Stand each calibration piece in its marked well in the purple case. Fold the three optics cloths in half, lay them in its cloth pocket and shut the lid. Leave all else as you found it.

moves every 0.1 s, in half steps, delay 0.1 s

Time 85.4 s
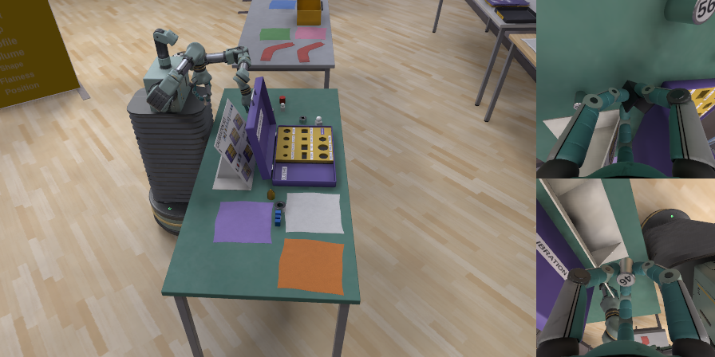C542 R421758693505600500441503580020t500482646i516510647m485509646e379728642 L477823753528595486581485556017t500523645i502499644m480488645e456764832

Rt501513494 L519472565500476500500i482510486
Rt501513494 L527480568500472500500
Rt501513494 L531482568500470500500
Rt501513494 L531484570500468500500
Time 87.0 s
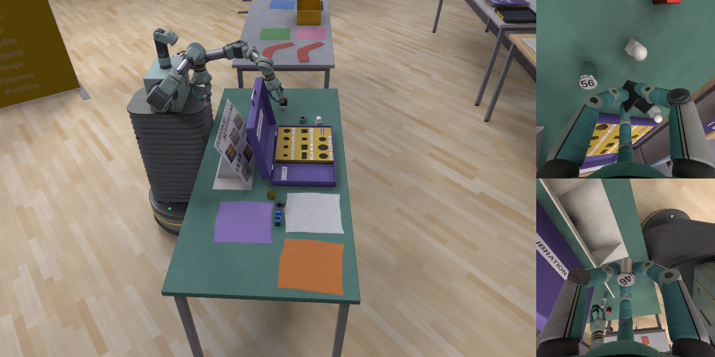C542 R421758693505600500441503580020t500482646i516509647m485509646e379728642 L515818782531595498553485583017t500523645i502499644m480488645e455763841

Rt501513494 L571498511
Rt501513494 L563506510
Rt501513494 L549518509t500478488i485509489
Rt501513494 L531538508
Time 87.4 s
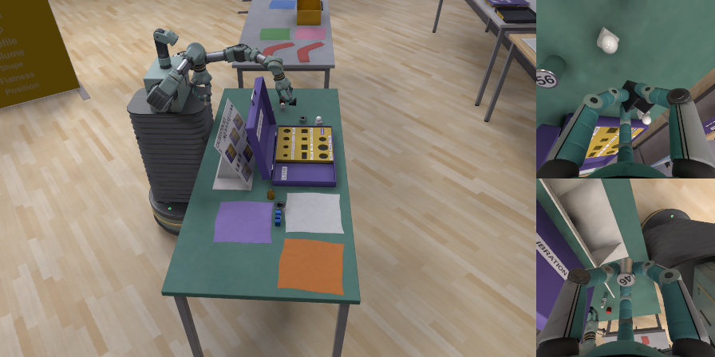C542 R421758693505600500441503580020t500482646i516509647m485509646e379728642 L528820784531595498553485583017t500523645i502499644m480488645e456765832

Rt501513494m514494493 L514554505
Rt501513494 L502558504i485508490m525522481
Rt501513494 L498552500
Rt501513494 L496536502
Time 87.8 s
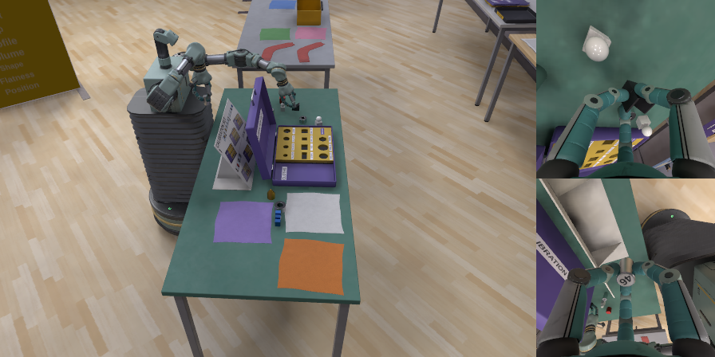C542 R421758693505600500441503580020t500482646i516510647m485509646e379728642 L530831784531595498553485583017t500523645i502499644m480488645e456772830

Rt501513494 L496524500
Rt501513494 L496512502
Rt501513494 Lt500478488i486508490
Rt501513494 L496496502
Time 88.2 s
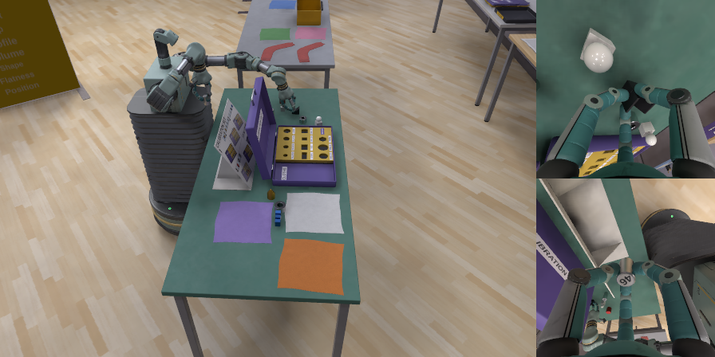C542 R421758693505600500441503580020t500482646i516510647m485509646e379728642 L530835784531595498553485583017t500523645i502499644m480488645e456775830

Rt501513494
Rt501513494 Li487508491m525522480
Rt501513494
Rt501513494 L498496502
Rt501513494 L498500502
Rt501513494 L496502502
Rt501513494 L496502502t500477488i488507492m525523480
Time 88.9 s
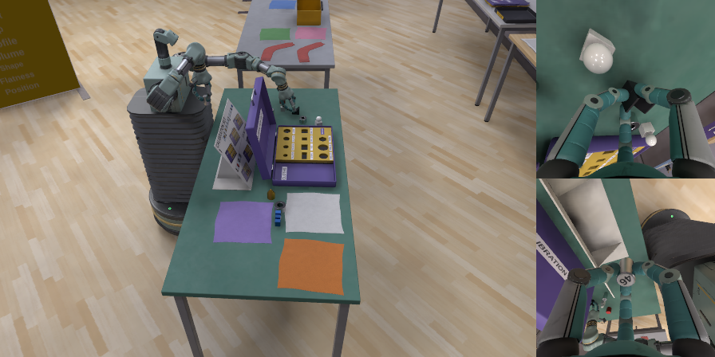C542 R421758693505600500441503580020t500482646i516510647m485509646e379728642 L530835784531595498553485583017t500523645i503499644m480488645e456775830

Rt501513494 L496502502
Rt501513494 L496502502
Rt501513494 L496502502
Rt501513494 L496504502
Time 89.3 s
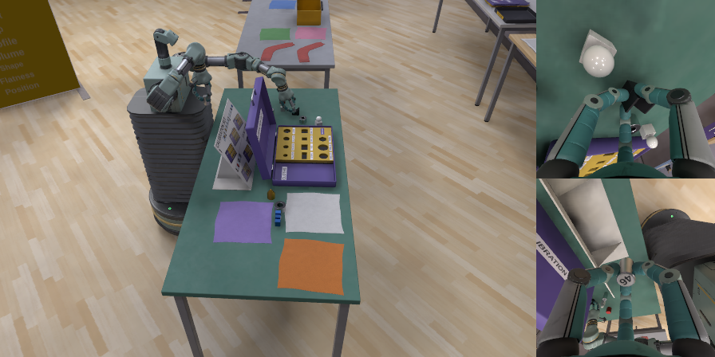C542 R421758693505600500441503580020t500482646i516510647m485509646e379728642 L530836784531595498553485583017t500523645i503498645m480488645e456776830

Rt501513494m514493493 L498504502
Rt501513494 L498506502
Rt501513494 L498496502
Rt501513494
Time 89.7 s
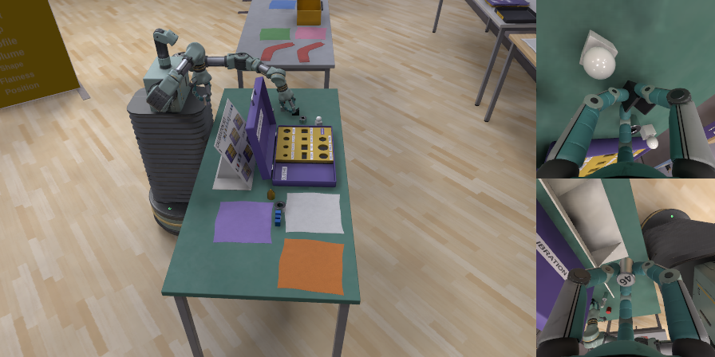C542 R420758693505600500441503580020t500482646i516510647m485509646e379728642 L530837784532595498553484583017t500523645i503498645m480488645e456776830

Rt501513494
Rt501513494
Rt501513494 L496496502
Rt501513494
Rt501513494 L496498502t500485493i492505495m518514489
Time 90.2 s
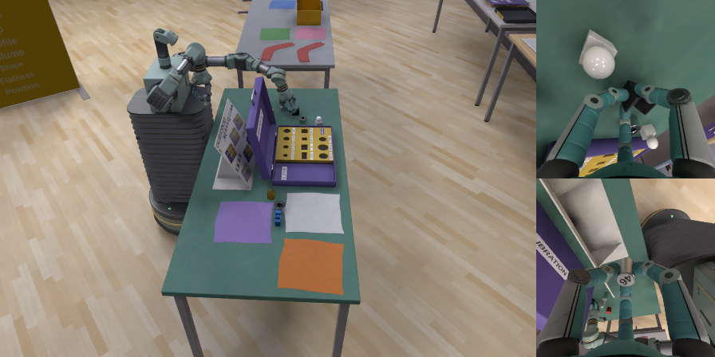C542 R421758693505600500441503580020t500482646i516510647m485509646e379728642 L530837784532595498553485583018t500524645i503498645m480487645e456776830

Rt501513494 Lt500496499i498501499m504504498
Rt501513494 Lt500501500i501499500m499500500
Rt501513494 Lt500502500i502499500m498499500
Rt501513494 Lt500503500i503498500m498499500
Rt501513494 Lt500505500i507496500m496498500
Rt501513494 Lt500510500i517490501m492496500
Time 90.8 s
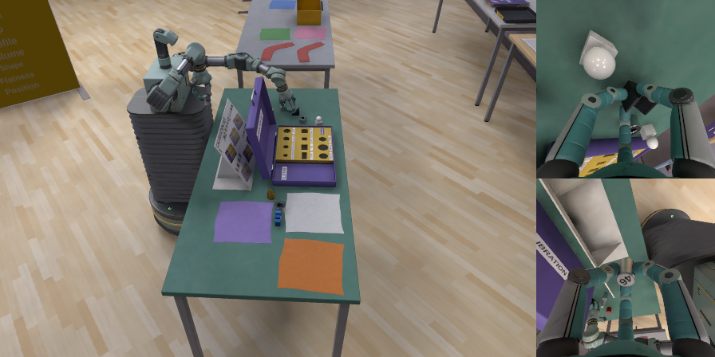C542 R421758693505600500441503580020t500482646i516510647m485509646e379728642 L530837784531595498553485583026t500528646i506496645m477485646e456776830

Rt501513494 Lt500507501i520489502m493497501
Rt501513494 Lt500502501m498500501
Rt501513494 Lt500497501i509495501m501502501
Rt501513494
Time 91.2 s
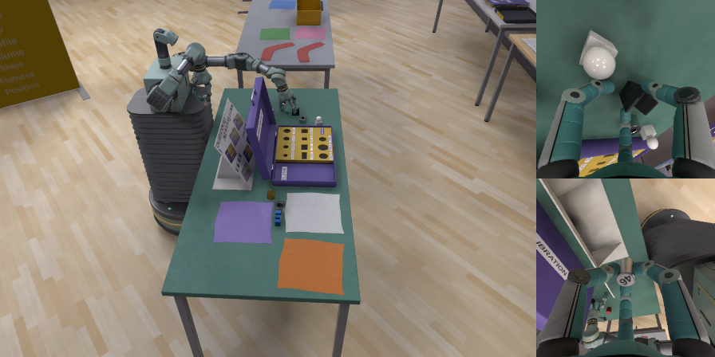C542 R421758693505600500441503580020t500482646i516510647m485509646e379728642 L530837784531595498553485583047t500533647i525486647m472484647e456776830

Rt501513494
Rt501513494 Lm501500500
Rt501513494
Rt501513494
Rt501513494
Rt501513494 L496492502t500499500i498501500m501501500
Rt501513494 L494474502t500492498i490506497m510506497
Rt501513494 L490452503t500499500i498501500m501501500
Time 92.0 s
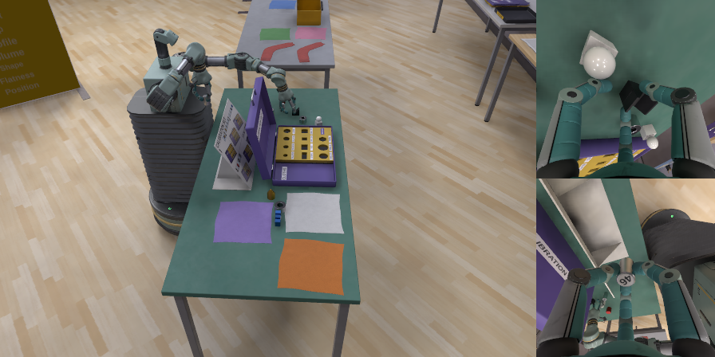C542 R421758693505600500441503580020t500482646i516510647m485509646e379728642 L530836784531595498553485583041t500529646i524486646m475486646e456775831

Rt501513494 L486424503t500499500m500500501
Rt501513494 L476412502500500502500m498499501
Rt501513494 L460418499500496504500
Rt501513494 L439440494499492508500
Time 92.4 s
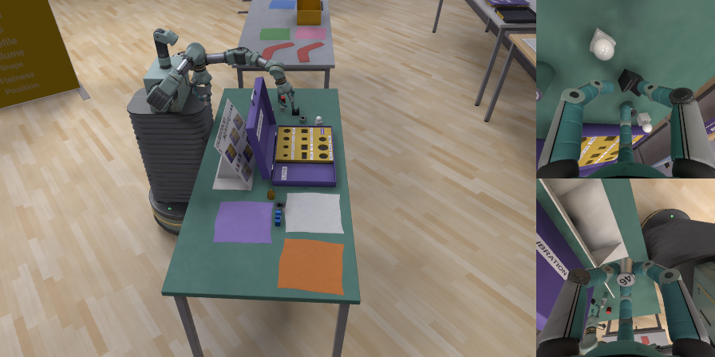C542 R421758693505600500441503580020t500482646i516510647m485509646e379728642 L526822784531595498553485584040t500528646i524486647m476486647e456766834

Rt501513494 L419466492499488510500
Rt501513494 L405484491497486514500
Rt501513494 L397494489497486514500
Rt501513494 L395496488497486516500
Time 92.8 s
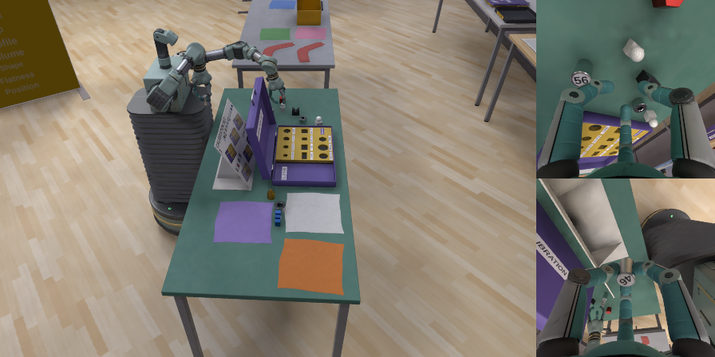C542 R421758693505600500441503580020t500482646i516510647m485509646e379728642 L510818782524597499546490588040t500528646i524486647m476486647e455762841

Rt501513494 L395496488497484516500
Rt501513494 L396494481497484516500
Rt501513494 L402496473497484514500
Rt501513494 L407498461499484514500
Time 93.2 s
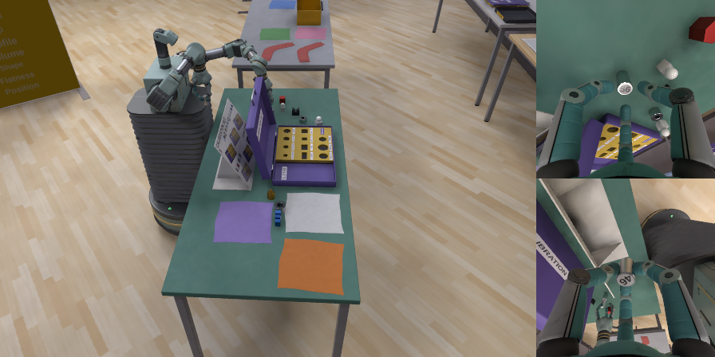C542 R421758693505600500441503580020t500482646i516510647m485509646e379728642 L491817778515599499538495592040t500528646i524486647m476486647e454761844

Rt501513494 L412502448499484512500
Rt501513494 L417504438499484512500
Rt501513494 L419506434499484512500
Rt501513494 L419506432499484512500
